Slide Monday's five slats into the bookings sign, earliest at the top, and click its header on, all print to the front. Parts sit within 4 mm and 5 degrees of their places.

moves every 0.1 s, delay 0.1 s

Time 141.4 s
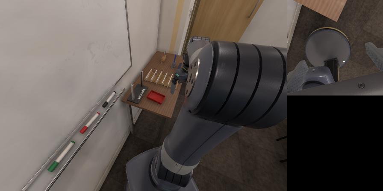C549 R550609355500600500595500532110e527526277

hold
B500498501
B499494505
B499489510
B499483516
B498477521
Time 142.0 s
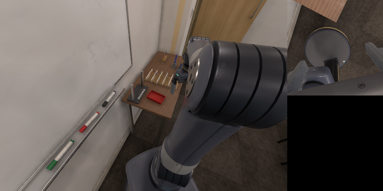C549 R550609355500600500595500532110e526526277

B497471525
B497466530
B497461535
B497456540
B497452542
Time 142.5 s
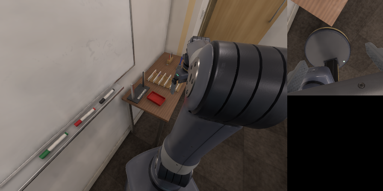C549 R550609355500600500595500532110e525526277

B497448546
B497443551
B497441553
B497438556
B496433560
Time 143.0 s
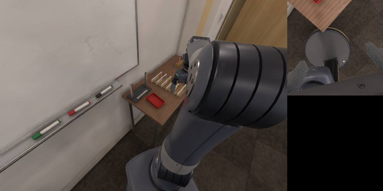C549 R550609355500600500595500532110e524526277

B496431562
B497430562
B497428564
B497428564
B497428565
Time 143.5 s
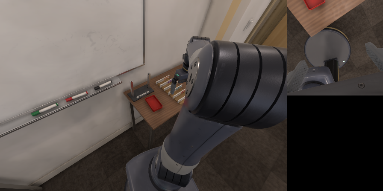C549 R550609355500600500595500532110e523526277

B497428565
B496427565
B496426565
B497428564
B497430562
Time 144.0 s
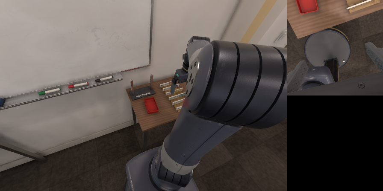C549 R550609355500600500595500532110e523526277

B497432561
B497435559
B497439555
B496441552
B496446548
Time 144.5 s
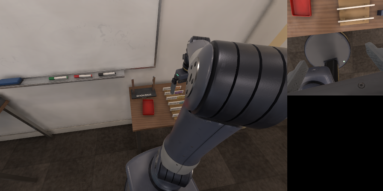C549 R550609355500600500595500532110e526526277

B497450545
B497453542
B497460536
B497463533
B498469527
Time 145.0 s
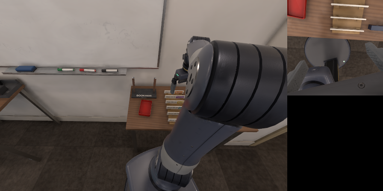C549 R550609355500600500595500532110e526526277

B498474523
B498480519
B499486513
B499492507
hold
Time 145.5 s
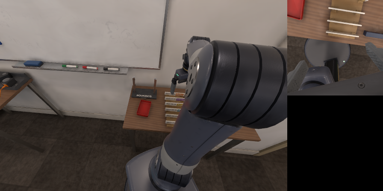C549 R550609355500600500595500532110e526526277

hold
hold
hold
R501502500500499500460
R503511502500494500460
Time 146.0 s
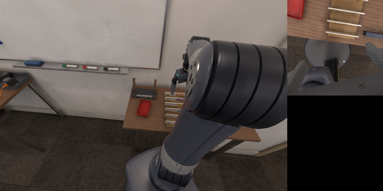C549 R550610355500600500595500533105e527526277

R505521505500488500460
R506528506500483500460
R506531505500481500460
R505531504500482500462
R505531504500482500500
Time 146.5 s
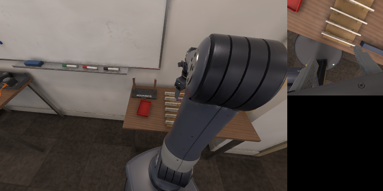C549 R553623357500600500583500556064e529526284

R504531503500482500500
R504532503500481500500
R504532503500481500500
R504531503500482500500
R503532502500482500500
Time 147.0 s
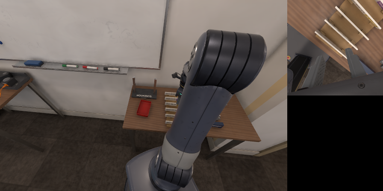C549 R555640359499600500558501581040e533529295

R502532502501482500500
R502532502501481500500
R502531502500481500500
R503532502500482500500
R502532502500483500500
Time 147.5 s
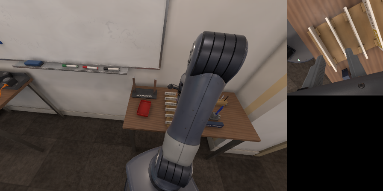C549 R556660360499600500523501597040e539536311

R501529501500488500500
R501524500500494500500
R501514499
hold
R500499500
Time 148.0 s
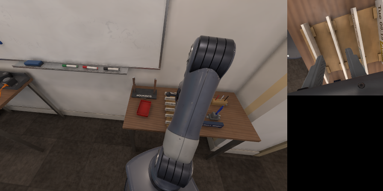C549 R557671361499600499511501599040e542541318

hold
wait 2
R497512501501500500481
R495525502
R496531502
R498530501501500500500
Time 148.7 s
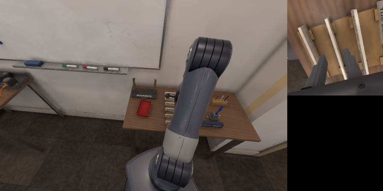C549 R556676361500600500512500599027e543543322

R499526500
R499521500
R500513500
hold
hold
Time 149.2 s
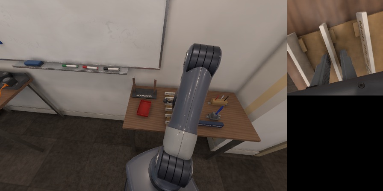C549 R555689362500600501512499599021e546552331

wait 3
R500499499
hold
hold
R500499499500500500479
hold
hold
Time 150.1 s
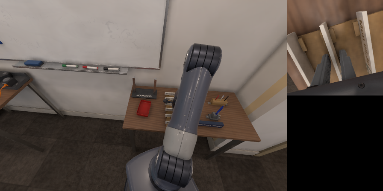C549 R555688362500600501512499599015e545551331

R500500500
hold
hold
R499498500
R499489500
R497478502
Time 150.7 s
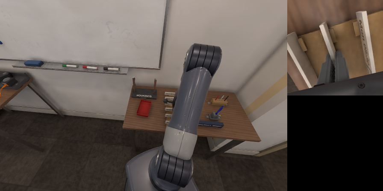C549 R555688362500600501512499599005e545551331

R490470511
R480467520
R473469528
R469472533
R467475535500500500500
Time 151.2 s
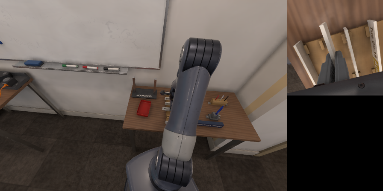C549 R547673370500600501512499599005e537544324

R466475535
R466476535
R467476535
R466475536
R467476534
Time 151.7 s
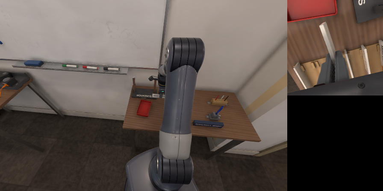C549 R529659390500600501512499599005e527544326

R466475535
R466475536
R467476534
R467476534
R468478534
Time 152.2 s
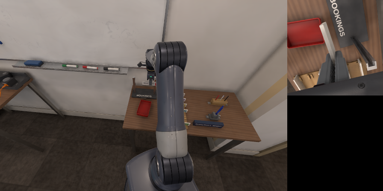C549 R511646409500600500511500599005e519550333

R470481532
R477491523
R486500514
R495502506
hold
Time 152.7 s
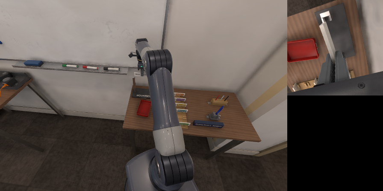C549 R497639424500600500511500599005e512561342

hold
hold
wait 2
R499505499
R498511499
R499512499
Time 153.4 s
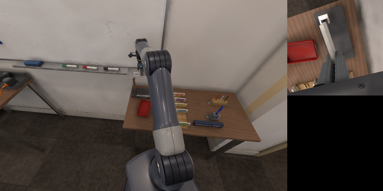C549 R496641424500600501511499599005e512562343

R500511498
R501515498
R501522499
R500530500
R500536499
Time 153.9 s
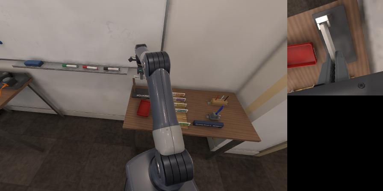C549 R496649424500600501511499599005e511564345

R500538499
R501536499
R501537499
R501538499
R500537499
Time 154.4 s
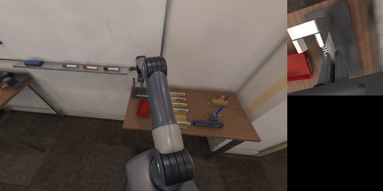C549 R496672424500600500511500599005e510575351

R500534499
R500526499
R501517500
R501507500
hold
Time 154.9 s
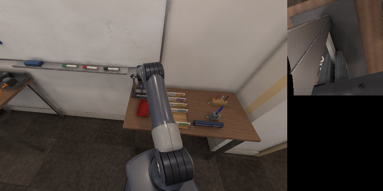C549 R496687424500600501511500599005e510582354

R500500499
hold
R500500499500500500535
R500499499
R500495500
R500483500
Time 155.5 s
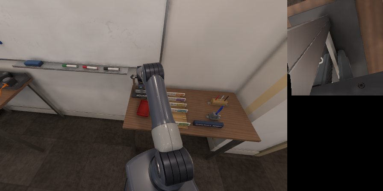C549 R496687424500600501511499599018e510582354

R500471500
R501458499
R501448499
R501443499
R502443499
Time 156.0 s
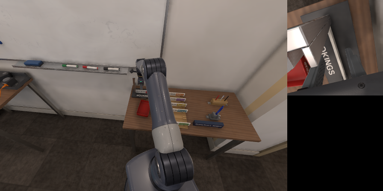C549 R496670424500600501511499599040e510573350

R507445498
R514449495
R526460491
R537473488
R547487485
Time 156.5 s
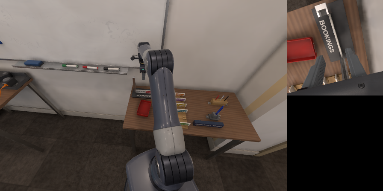C549 R502643422500600501511499599040e515560341

R550500483
R552507483
R552509483
R552509483
R552511483
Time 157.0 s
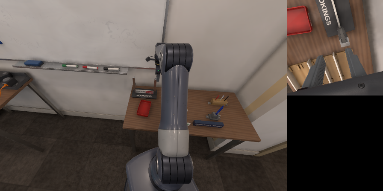C549 R529642414499600501511499599040e527551335

R549515484
R547522484
R539533486
R530542490
R519548494
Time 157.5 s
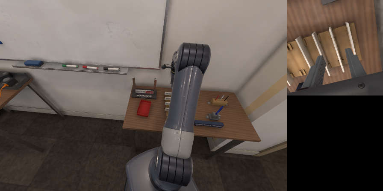C549 R554653405499600501511499599040e539552334

R510550496
R504543498
R501530499
R500515499
hold
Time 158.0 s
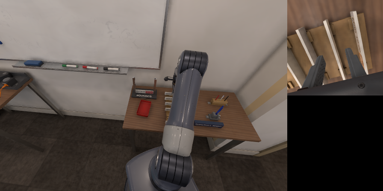C549 R560677404500600501511499599040e544562342

hold
hold
R499511499500500500481
R499522499
R499524499
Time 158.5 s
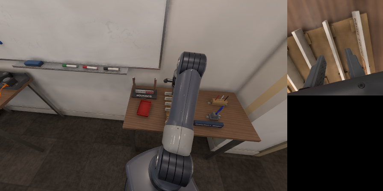C549 R560682403500600501511499599033e544564343

R500519499
R500511499
hold
hold
hold
R500499499500500500479
